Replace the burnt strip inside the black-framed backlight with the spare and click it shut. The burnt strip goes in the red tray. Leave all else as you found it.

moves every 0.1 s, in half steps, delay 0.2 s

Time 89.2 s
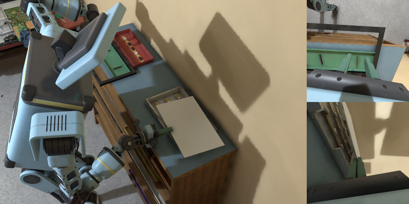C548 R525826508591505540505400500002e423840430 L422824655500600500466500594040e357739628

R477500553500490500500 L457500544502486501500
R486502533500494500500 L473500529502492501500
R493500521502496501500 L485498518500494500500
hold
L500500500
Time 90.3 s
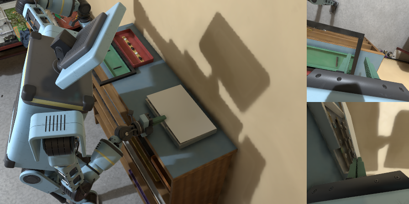C548 R519826524587506549507400501002e424840438 L409824668500600500453500588040e353739625

R499504508498500506500 L543544522
R499502502499500504500 L535548516
R502502501499500504500 L520544509
R505502493 L508532503
R506502489499500502500 L502518501500500500460
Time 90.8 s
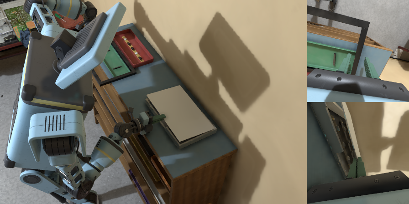C548 R518828527587512548511401504002e426840440 L417833672500600500453500588040e361743632

R505502491497500501500 L500508500
R503504497496500501500e513500494 L500502500
R506504502e512498502
R506502506
R504502506
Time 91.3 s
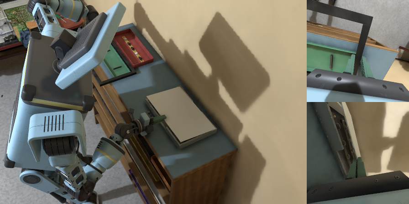C548 R519828526586513549512401507002e428840438 L418838672500600500453500588018e364744634

R503504503496502505513
R502510501493500514500
R500518500488500523500
R500520500485500524500
R499522502488500523500 L500498500
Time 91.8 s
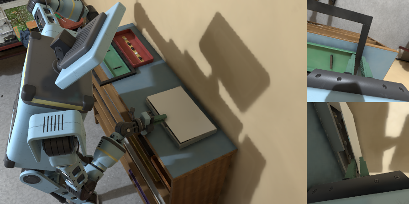C548 R520830526585521548518402510015e432839439 L418838672500600500453500588017e364744634

R503524503492500516500 L500488500
R507524505495500509500e516498503 L500474500498500499500e487500493
R496514499 L500460500496500499500
R481504489 L501450498496500499500
R463496479 L498458499
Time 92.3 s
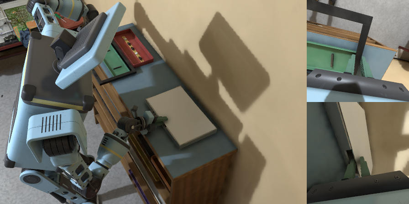C548 R520835527581537545532407518015e436839441 L418835672500600500453500588017e363744633

R454490473 L498472499498500499500
R460488480 L498486499
R477486488e489500488
R491492495 L502500501
hold
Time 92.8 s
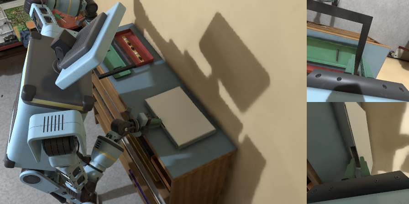C548 R511833522581537545532407519015e429840436 L418826672500600499453501588017e360742631

hold
hold
R505494493499500504500 L507500492498500499500
R510486484498500506500 L519500481
R519472471494500511500 L540498465
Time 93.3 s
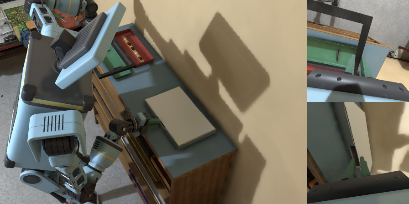C548 R511833521581538545533407519015e429840435 L418826672500600499453501588017e360742631

R529462459492500516500 L556498450498500499500
R544456452491500520500e576486501 L568500435e524512515
R560454451488500523485e595476508 L576500427e531516520
R575462461486500527500e603466521 L582500425e541518523
R586472473486500527500e602458530 L578498428496500501500e548520525
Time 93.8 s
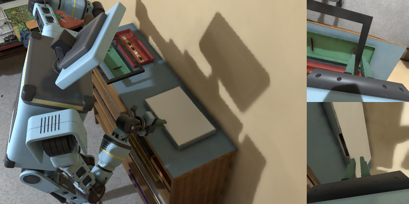C548 R519824512575552542545414525014e440838435 L432826659500600498452502588017e364743633

R590480479486500527500e599452531 L579500426e555524526
R591482481487500525500e596446529 L580500424e561528526
R589484483488500523500e586440526 L580498424498500499500
R584484485488500523500 L579498426
R569488486489500519500 L578500428
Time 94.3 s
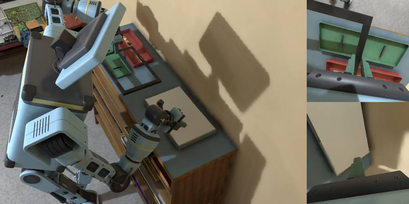C548 R543817505559573534564432535000e467827441 L453826639499600497452503588017e378749640

R553494489493500514500 L579500426496500499500
R532504494495500509500 L577498425
R517510495 L577498425497500501500
L579498426
R503504499 L579498426
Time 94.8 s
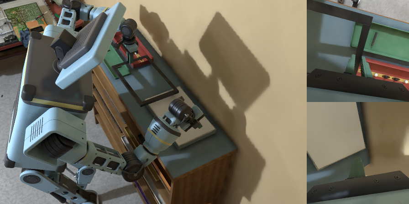C548 R558816502548583527573445540000e482813447 L475826620499600496452504588017e400759644

L579498426e596530481
L576500427496500499500e598520473
L577498425
L576498427
L576498429498500499500
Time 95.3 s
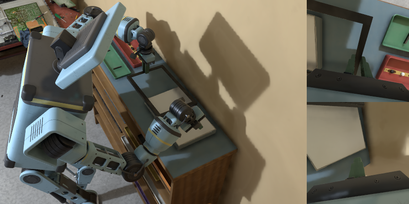C548 R558817502549583527573444540000e482813446 L496826600499600495452504587017e427768640

L573500432
L561500441
L548498453498500499500
L531498471
L521500484
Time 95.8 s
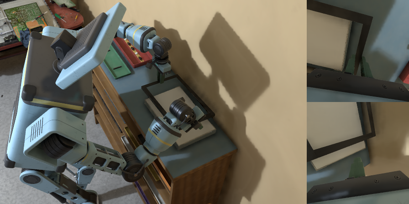C548 R558817502549583527573444540000e482814446 L516826582498600494451505587017e452773626

L509500493
hold
hold
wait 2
L499502491
L496506482499500502500
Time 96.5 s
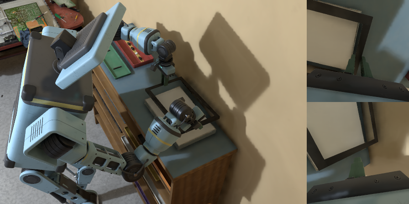C548 R558817502549583527573444540000e482814446 L519826579499600494452505587017e455773624

L492512469501502503500
L491516465
L494518475
L498516489
L499514497
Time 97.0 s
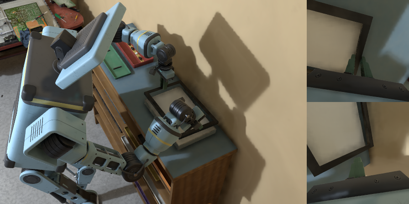C548 R558817502549583527573444540000e482814446 L517828574497600494452503588017e457775622

L498512499
L494508498
R500502500 L491502495
R500510500 L494502494501500496500e499494504
R498522499 L496506492505500493500
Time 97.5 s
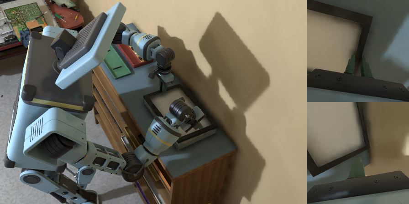C548 R558817502549583527573444540000e482814446 L516832572497600494452504588017e457776622

R498538499 L501504490
R500546500 L506502489501502498500
R500538500 L505502491502502501500
R500526500 L502502494504502501500
L501502496504500501500
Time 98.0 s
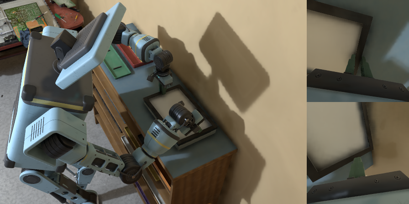C548 R558824502549583527573444540000e479817446 L516833570501600497452503588017e457776621

L503504497
L503502499500500500500
R500500500
hold
hold
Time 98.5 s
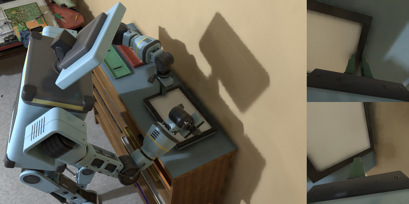C548 R558827502549583527573444540000e478818445 L517834570499600501452499588017e459776620

R505514498
R508526494 L501500498
R506526496 L501502498
R501518498 L500504500
R500514500 L500506500
R500518500 L500510500
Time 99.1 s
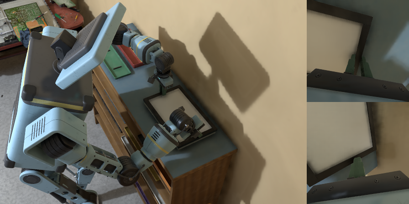C548 R559832501549583527572444540000e477819445 L517834570499600501452499588017e459776620

R501524498 L500514500
R501530498e496504492 L500518500
R501536498 L500522500
R501538498 L500524500
R501540498
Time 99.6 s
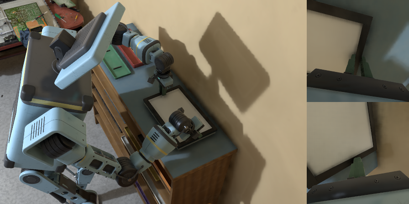C548 R559833501550582528571442540000e476819444 L516834570499600501452499587017e459776620

hold
hold
R500526500 L500520500
R498512499 L500514500
R496482501 L500510500
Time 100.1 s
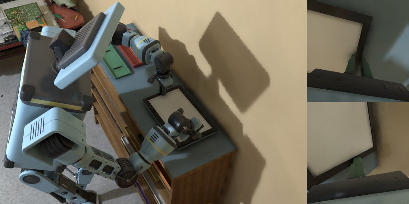C548 R559833501551581529571441539000e476820443 L516834570500600501452499587017e459776619

R492448499498500506530 L500506500
R477418492 L500502500
R464414483 L500498500
R461432478e508490488 L500496500
R465448479
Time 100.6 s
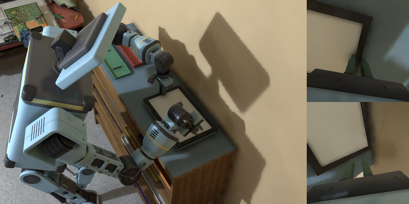C548 R555820500549583528573444540029e479817445 L516834570500600501452499587017e459777620

R474466484
R484482492
R492492497
hold
hold
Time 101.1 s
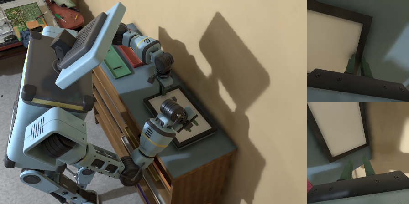C548 R549810496548583528573444540030e480816443 L516834570499600501452499587017e459776620

hold
hold
hold
hold
hold
L500500500
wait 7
L500500500500500500510
L500500500500500500509
hold
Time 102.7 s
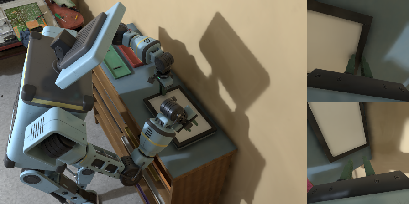C548 R548810496548583528573444540030e480816443 L517834570499600501452499588017e459776620

R500502500
L500498500
L500488500
L499472497
L495450496
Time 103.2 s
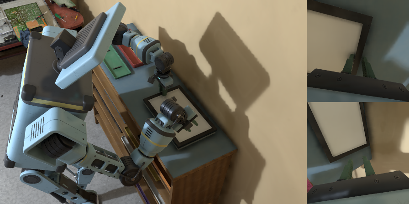C548 R548810496548583528573444540030e480816443 L517833570499600501452499588026e459776620

L487432493499500502534
L473424486
L460428480
L459442479
L466454482
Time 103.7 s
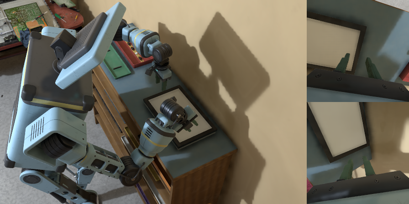C548 R548810496548583528573444540030e480816443 L513818568499600501452499588056e459771621

L477472486e501482503
L488484492
L492494497500500500500
L498498499
hold
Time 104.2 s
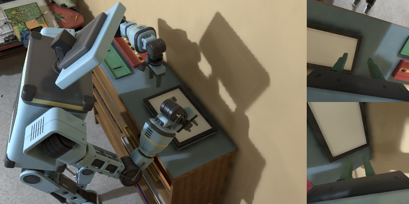C548 R548810496548583528573444540030e480816443 L506809564499600501452499588060e458766622

hold
hold
hold
hold
hold
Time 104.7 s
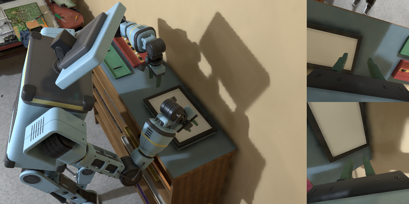C548 R548810496548583528573444540030e480816443 L506809564499600501452499588060e459766622

hold
hold
hold
hold
hold
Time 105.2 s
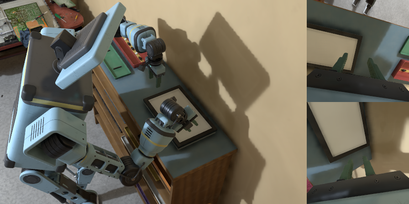C548 R548810496548583528573444540030e480816443 L506809564499600501452499588060e459766622

done
